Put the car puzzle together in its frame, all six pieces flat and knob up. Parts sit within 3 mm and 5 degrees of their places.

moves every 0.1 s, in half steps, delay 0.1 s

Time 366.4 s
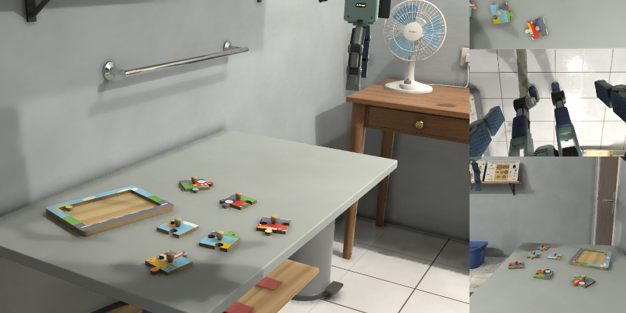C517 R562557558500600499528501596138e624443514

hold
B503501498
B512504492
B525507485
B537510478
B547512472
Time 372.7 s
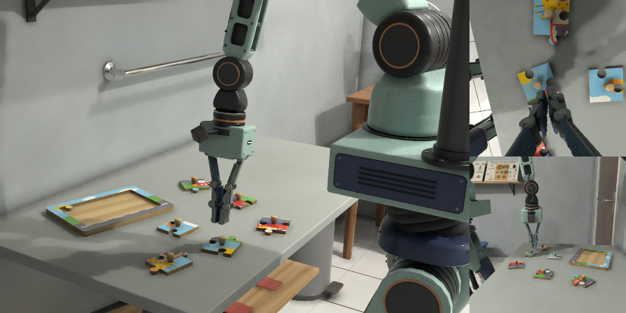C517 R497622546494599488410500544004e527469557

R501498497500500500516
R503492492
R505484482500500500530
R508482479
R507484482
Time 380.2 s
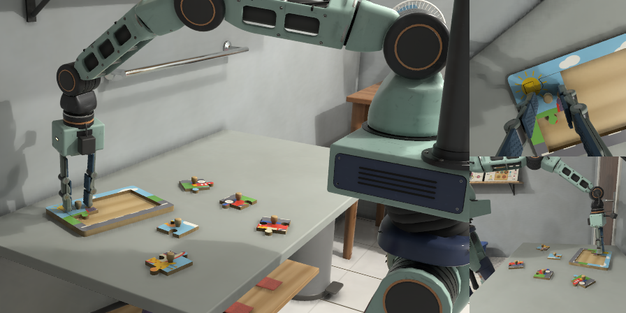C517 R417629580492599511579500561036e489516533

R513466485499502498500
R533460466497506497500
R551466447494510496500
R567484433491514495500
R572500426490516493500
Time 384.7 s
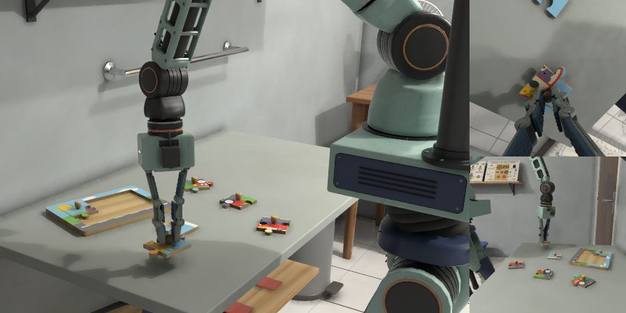C517 R473621523504599487595500532013e505474513

R465486555500434500500
R464492557502428499500e486522522
R464496557502428499500e483524521
R463498560502428499500e484526527
R462500558500428500500e485526531
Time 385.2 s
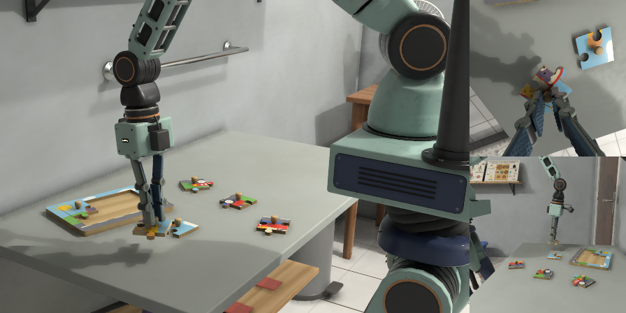C517 R464618537512599492558500581013e502478520

R462500558500426500500
R461500559500426500500
R462500558500428500500
R462500558501428502500
R463500560501426502500
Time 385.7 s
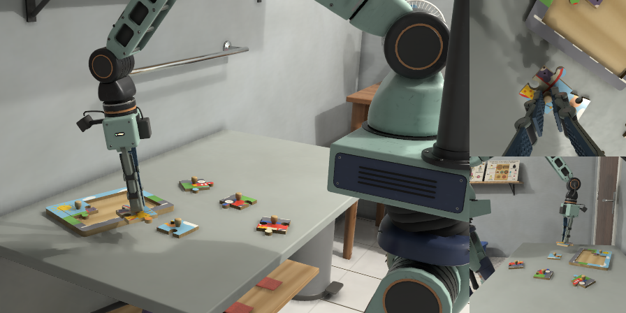C517 R453618553515599500492501600013e499486529

R464500557500428500500
R462500558500428500500
R462500558500428500500
R462500558501426502500
R461500559501426502500
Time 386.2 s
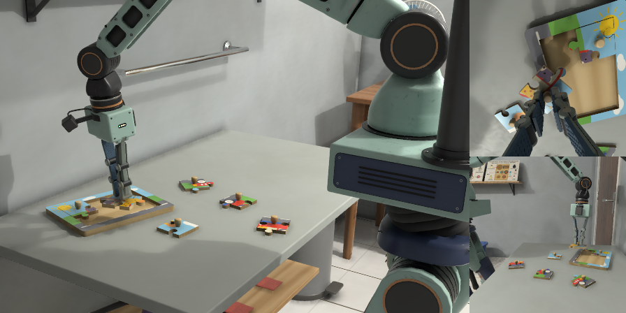C517 R442618569511599509429501571013e498493540

R461500559500426500500
R462500558500428500500
R463504556501428502500
R467516549501436502500
R472532541500448500500
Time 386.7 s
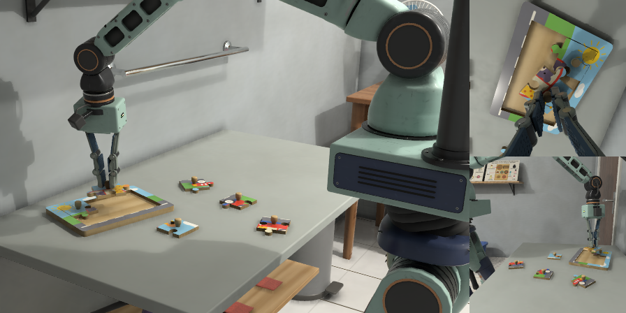C517 R432618585502599513400501509013e499501551

R484536523500470500500
R494532507501488502500
R498516501
hold
hold
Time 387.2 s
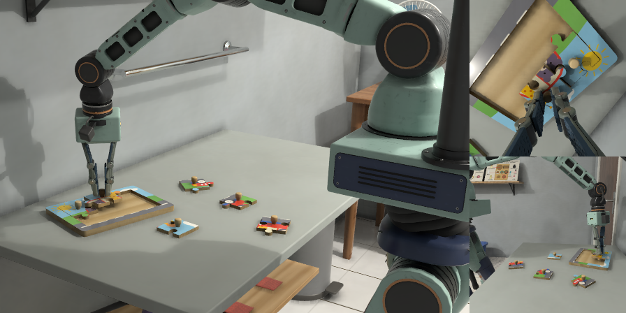C517 R428626591498599514401500483013e499510556

hold
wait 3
R502500499497500499500
hold
R499502498497500499500
R499502498497500499500
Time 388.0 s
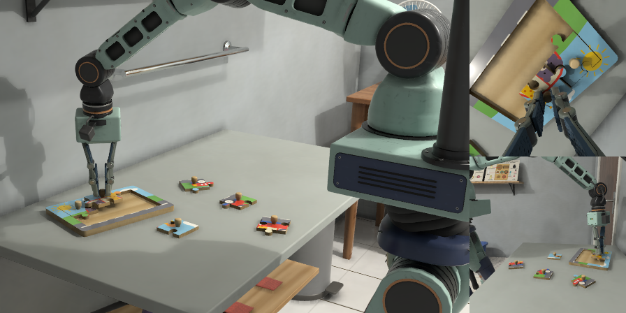C517 R428626591498599512401500483013e499510556

hold
R500502500
R500506500
R500510500
R500512500
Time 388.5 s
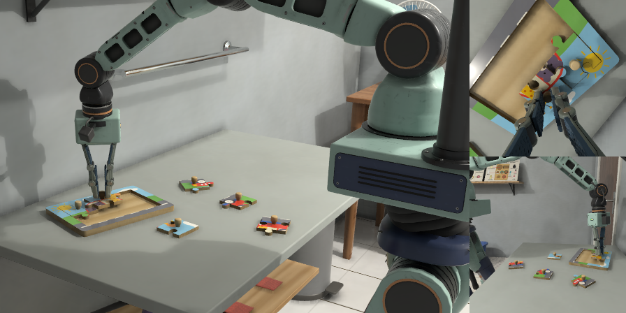C517 R428627591499599511401501483013e499511557

R500512500
R500508500
hold
hold
R500504500500500500522
hold
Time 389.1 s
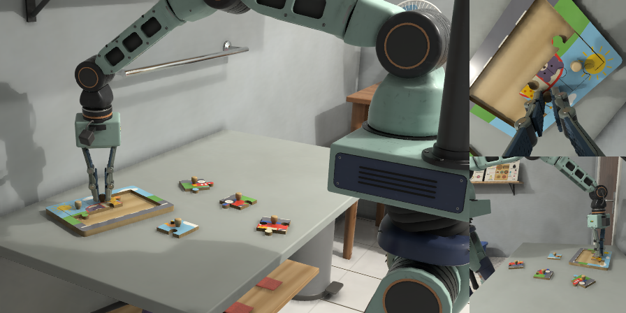C517 R428629591499599511401501483013e499513557

hold
hold
R500498500
hold
R500492500
R501480497
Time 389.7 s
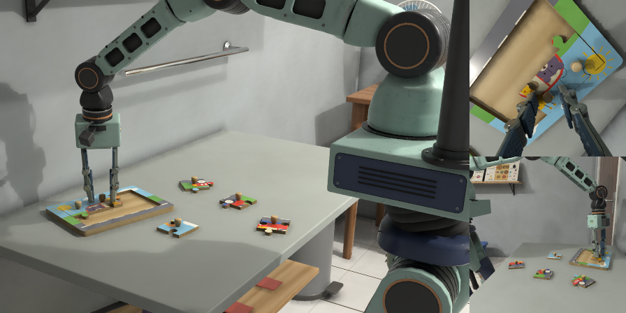C517 R428629591499599511401501483036e499513557

R515468494499506498500
R540460487497514499500
R564466482498522501500
R585484480496528502500e528420490
R597498477496532500500e528432490
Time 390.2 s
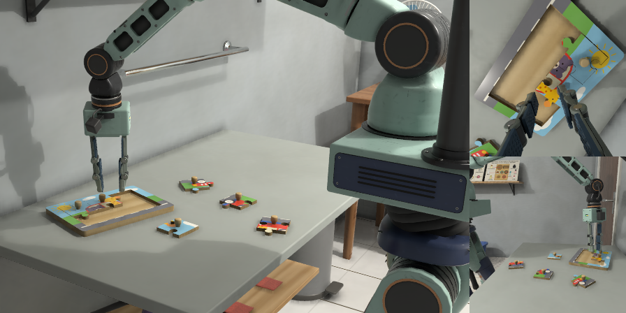C517 R436621588499599511400500493036e503499556

R601502475496534500500
R601500475496534500500
R599502476495534498500
R599502476495534498500
R600502478496534500500
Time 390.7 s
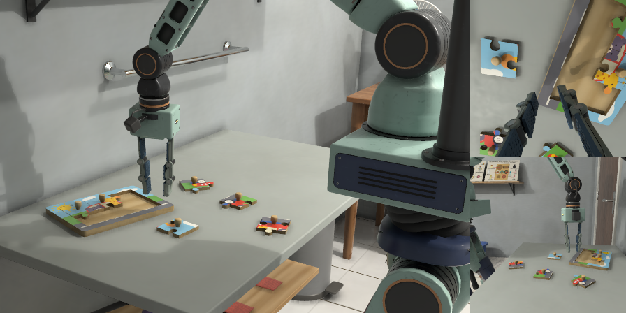C517 R463621582501600507403499525036e511482554

R601502475496534500500
R601502477496534500500
R600502478496534500500
R599502476496534502500
R597500477498534501500
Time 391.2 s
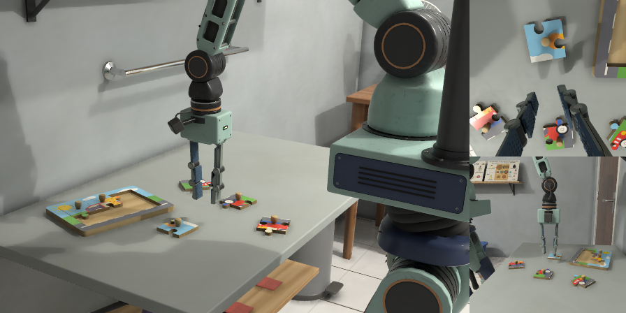C517 R491622576502600503416500555036e521472554

R599500476498534501500
R595502478496532502500
R591502479496530502500
R573502483498524501500
R551502486497516499500
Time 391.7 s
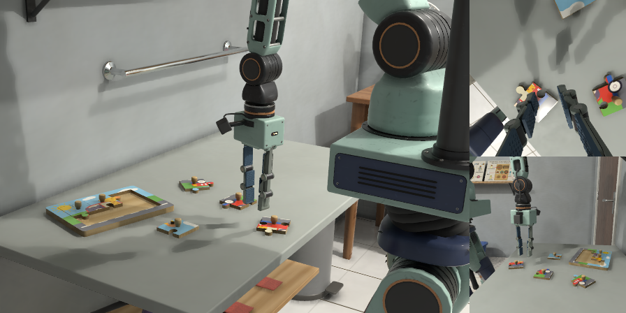C517 R518622570500600501437499578036e531466557

R527500492497510499500
R510500498
hold
hold
R501510502
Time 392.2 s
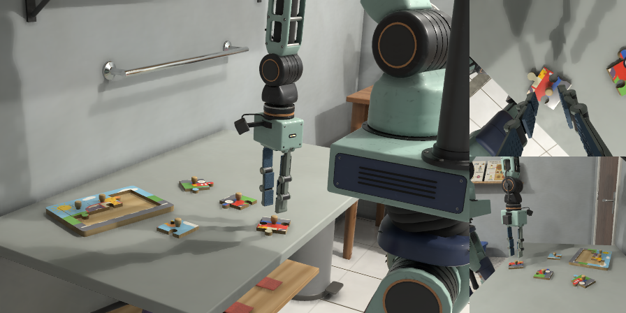C517 R525622568500600500444500583036e534465559

R501520502
R501530502
R501536502
R501530502
R500516500500500500472
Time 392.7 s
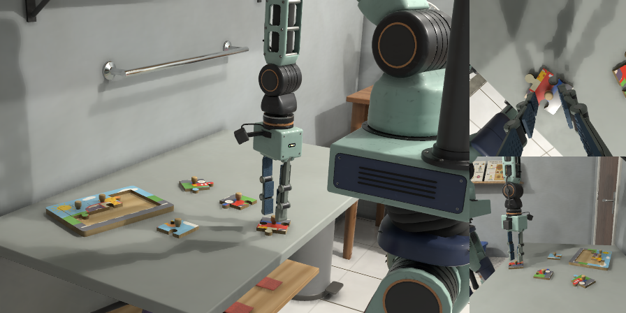C517 R525628568500600499444500583036e530471563

hold
R500500500
hold
hold
hold
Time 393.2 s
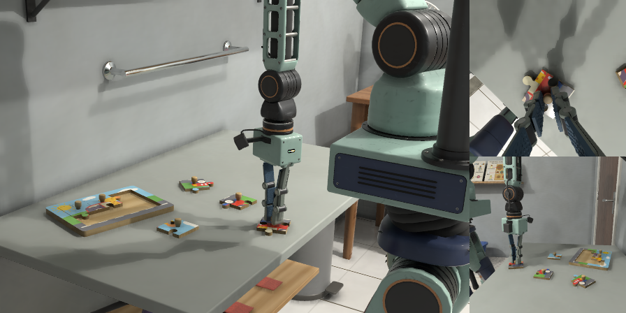C517 R525630568500600499444500583014e529473564

R500498500
R500486500
R500472500
R500466500
R500468500
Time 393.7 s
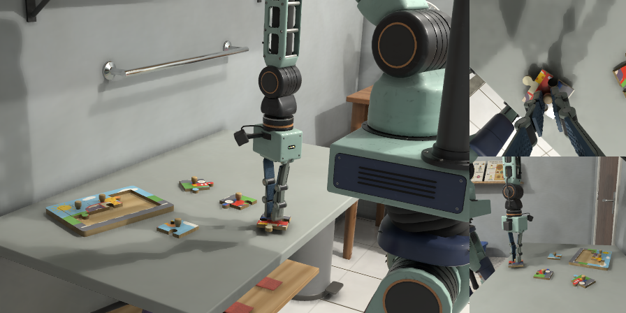C517 R525627568500600500444500583014e531470563

R500480500
hold
hold
hold
R487494501500508500500
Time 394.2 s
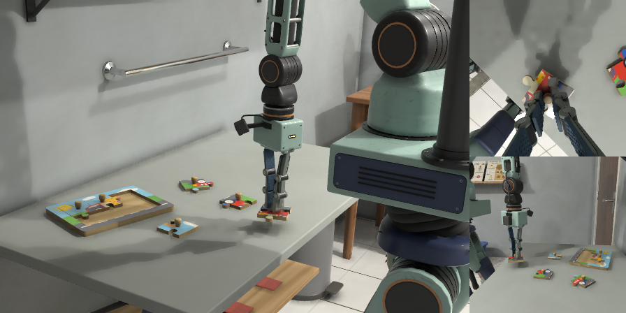C517 R525623568500600499444500583014e534466560

R473486503500520500500
R448480506502538499500
R425478509500552500500
R409484512500564500500e453506453
R401494513501570502500e439516451
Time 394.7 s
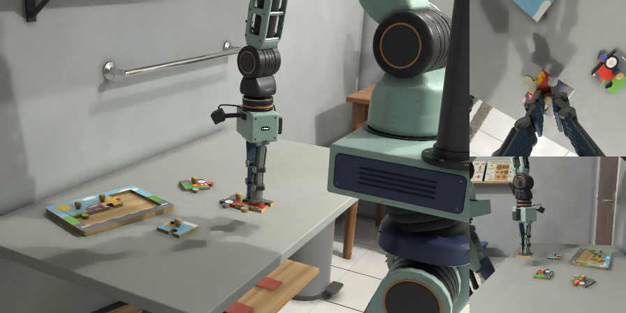C517 R512618570500600499475501597014e530464554

R397500510501572502500e438524453
R396500513501572502500e440530454
R399498514501572502500e441534456
R400498511503572501500e444538457
R400500511503572501500e446544458
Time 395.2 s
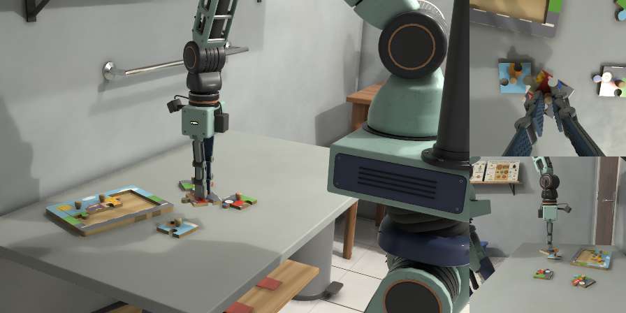C517 R484618573500600499542501591014e514471540

R401500513501572502500e447550460
R398500512501572502500e449554464
R398500512501572502500
R398500512501572502500
R403502512502572504500
